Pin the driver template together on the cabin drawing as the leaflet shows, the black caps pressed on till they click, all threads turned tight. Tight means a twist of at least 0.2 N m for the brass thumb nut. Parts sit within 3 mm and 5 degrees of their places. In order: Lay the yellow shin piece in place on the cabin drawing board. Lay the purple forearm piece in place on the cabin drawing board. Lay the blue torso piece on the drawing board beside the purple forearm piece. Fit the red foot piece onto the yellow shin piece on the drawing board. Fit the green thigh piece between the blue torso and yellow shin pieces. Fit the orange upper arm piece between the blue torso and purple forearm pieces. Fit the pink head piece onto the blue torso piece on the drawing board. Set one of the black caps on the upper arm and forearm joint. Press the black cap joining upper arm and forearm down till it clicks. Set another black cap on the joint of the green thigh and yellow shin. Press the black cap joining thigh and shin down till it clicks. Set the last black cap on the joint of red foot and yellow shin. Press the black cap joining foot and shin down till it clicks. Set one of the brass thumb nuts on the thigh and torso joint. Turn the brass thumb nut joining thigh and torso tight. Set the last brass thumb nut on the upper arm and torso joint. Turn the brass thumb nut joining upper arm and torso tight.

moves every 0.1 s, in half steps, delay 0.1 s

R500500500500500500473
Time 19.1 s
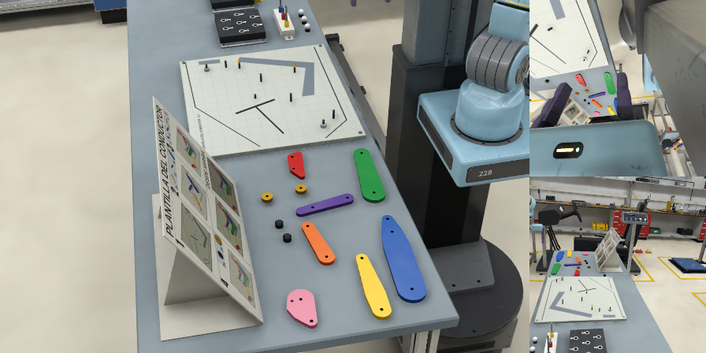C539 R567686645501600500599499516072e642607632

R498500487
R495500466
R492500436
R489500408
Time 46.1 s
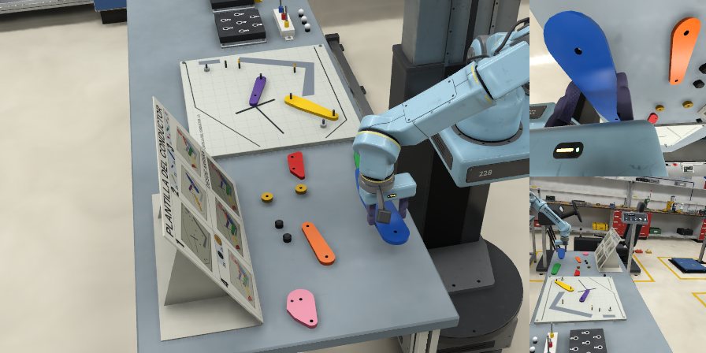C539 R545742517500600499403500474055e614644512

R464500622502476499500e424470539
R465500624500476500500e419472546
R466500621500478500500e418472554
R466498621503478500500
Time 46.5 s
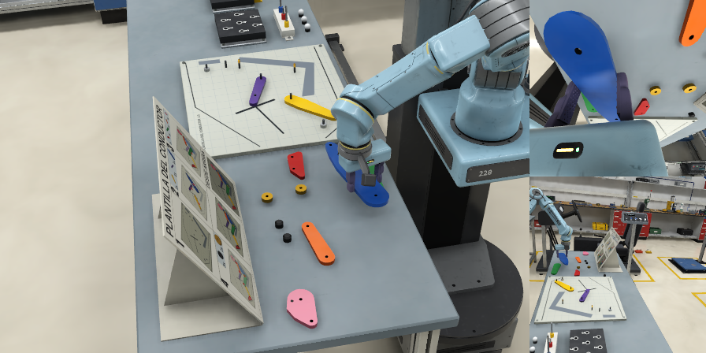C539 R539742541500600499409500459055e597637521

R466498621503476500500
R466500621500476500500
R465500619500478500500
R464498622503478500500
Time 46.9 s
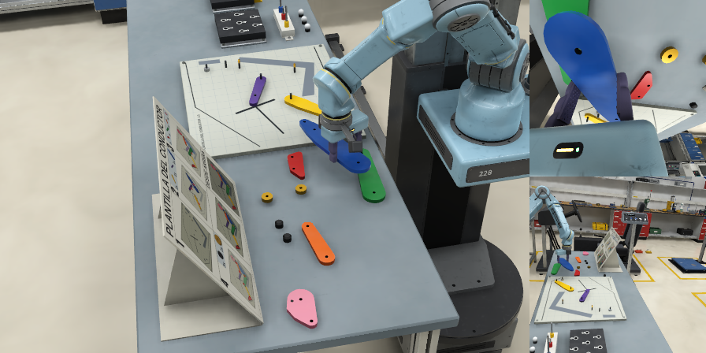C539 R531742570500600499418500442055e579632536

R466498618503478500500
R466498621501476502500
R466498621501476502500
R466498621503476500500
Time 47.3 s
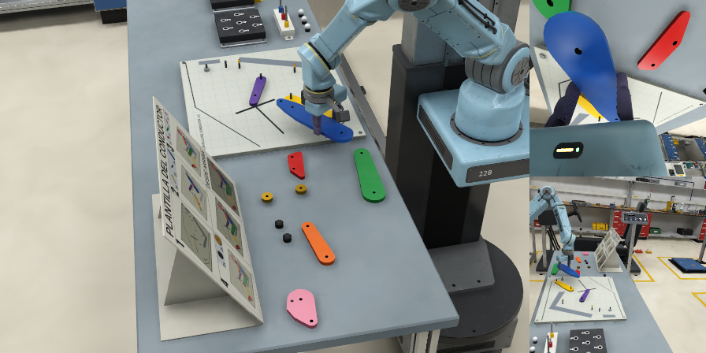C539 R523742596500600499430500429055e563630554

R466500621502478499500
R466500621500478500500e450518583
R466498621501476502500
R467498620503476500500
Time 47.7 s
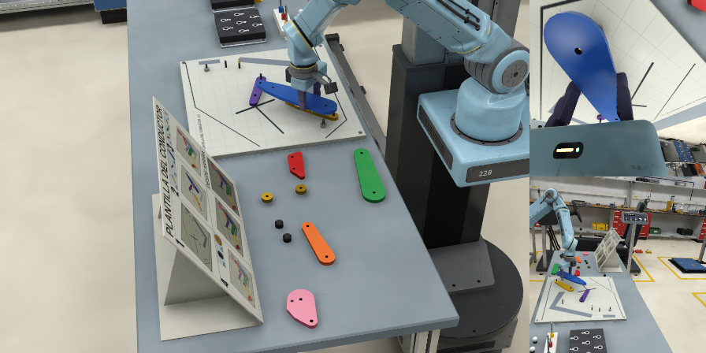C539 R516742622501600499444500417055e551633573

R467498620501478502500
R466498618501478502500
R466498618501478502500
R468500617502478499500
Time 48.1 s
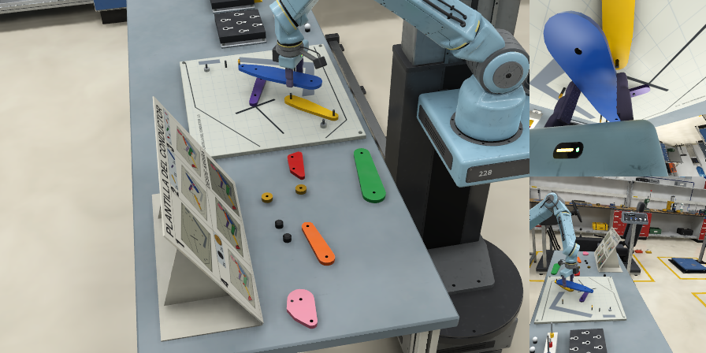C539 R509742648501600500460500409055e544637593

R469500616502478499500
R471502602501480502500
R477506585501484502500
R485512554501490502500
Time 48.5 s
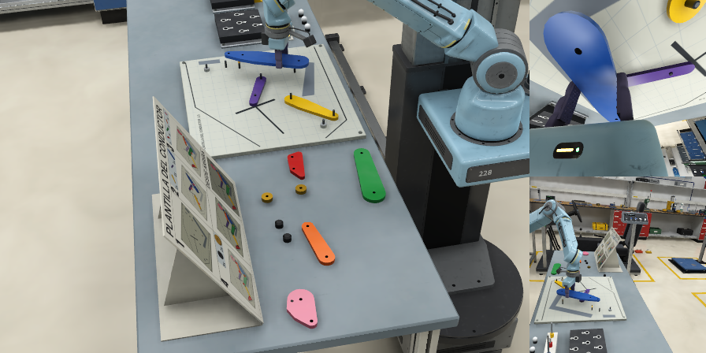C539 R503743672501600500475500403055e539646612

R490516527
R496510508
R498502501500500500500
hold
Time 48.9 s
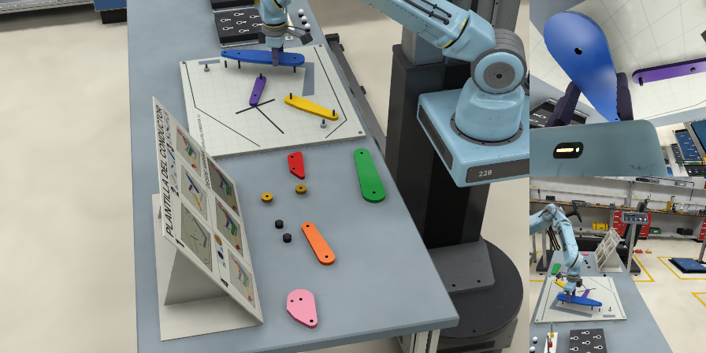C539 R501745678501600500478500403055e538650619

R500500500
hold
R500502500502500499500
R499502498500500497500
R499506498500500497500
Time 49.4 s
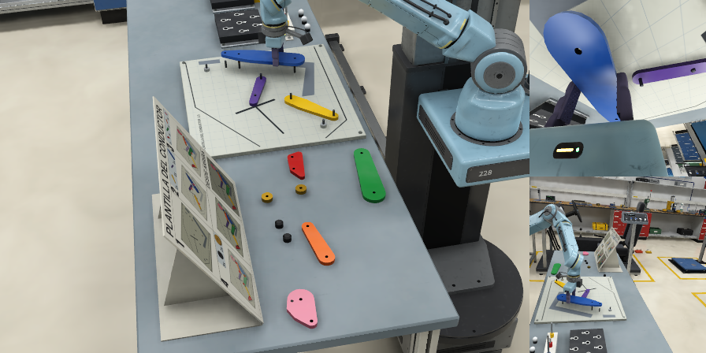C539 R501746678502600500478500402055e538651619

R500508500
R500510500
R500510500
R500510500e494508495
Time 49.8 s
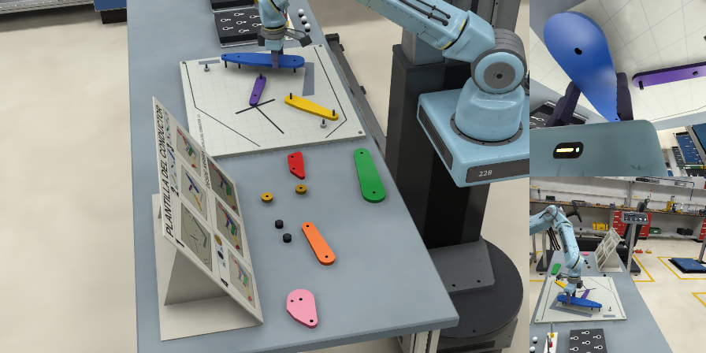C539 R501748678503600500478501402055e537652619

R500508500
R499508498
R500510500
R500510500
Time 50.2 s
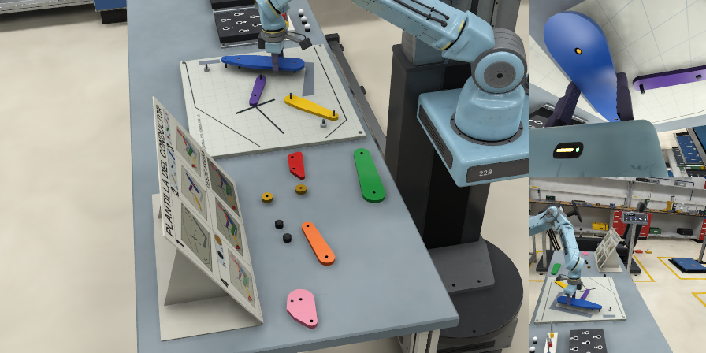C539 R501750678503600500478501403055e536654619

R500510500
R500510500
R500510500
R500508500
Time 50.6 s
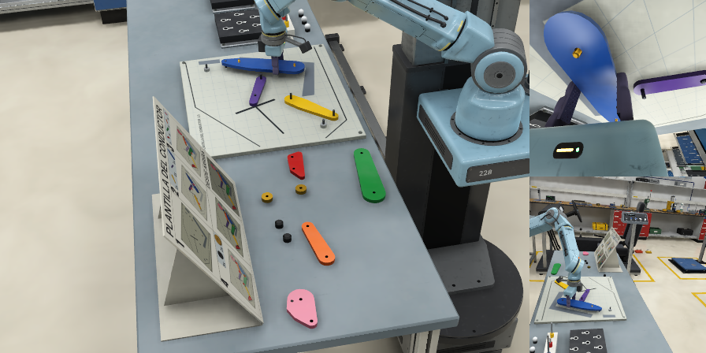C539 R501752678503600500478501403055e535655619

R500508500
R500510500
R500510500
hold
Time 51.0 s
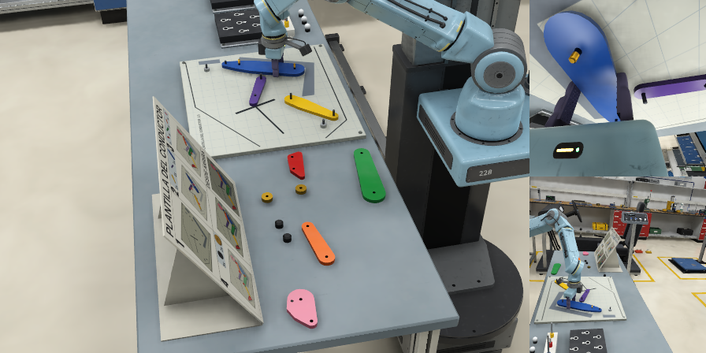C539 R501754678503600500478501403055e535656620

hold
hold
R500500500500500500510
R500500500500500500508
hold
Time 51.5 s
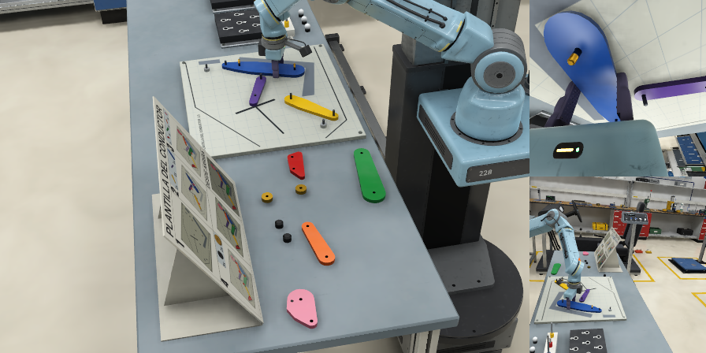C539 R501755678503600500478501403058e534657620

hold
R499498498
R499494496
R500482497
